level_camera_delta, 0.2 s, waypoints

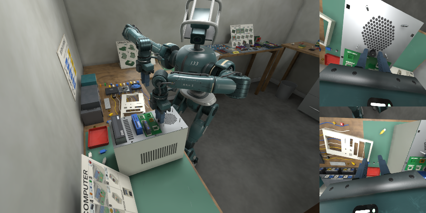R -73 432 790, 0 100 0, 59 0 -81, 31. L 10 500 563, 1 100 0, 48 0 -88, 29. Base. Camera 759, 1 60 80, 100 -2 0

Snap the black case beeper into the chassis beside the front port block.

R500500499 L500500500500499500480 B500500500
